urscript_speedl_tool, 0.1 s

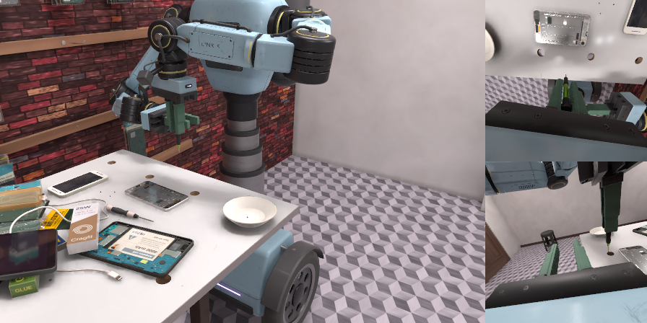R -136 308 980, 84 0 -54, -54 1 -84, 28. L -155 291 885, 1 100 1, -71 0 71, 14. Camera 427, 0 39 92, 100 0 0

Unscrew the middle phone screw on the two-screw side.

speedl(in_tool([0.000, 0.000, 0.000, 0.00, 0.00, 0.00]), a=5) # right
rq_move(189) # right
speedl(in_tool([0.215, -0.083, 0.048, 0.00, -0.02, 0.51]), a=5) # left
rq_move(255) # left
